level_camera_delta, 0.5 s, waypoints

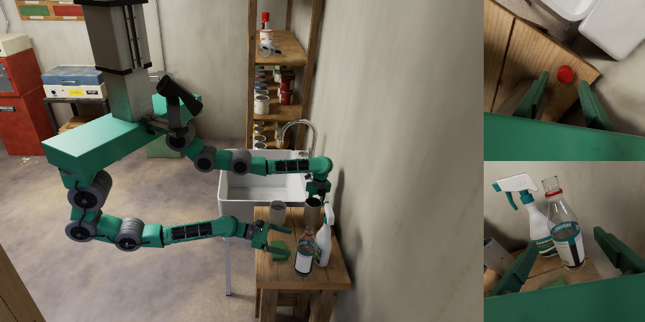R 189 904 846, 97 17 -17, -17 1 -99, 104. L 380 1013 1196, 0 100 0, 96 0 28, 54. Base. Camera 1059, 0 53 85, 100 -1 0

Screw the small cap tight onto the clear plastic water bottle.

R564519491499500501496 L503530499500500500496 B500500500
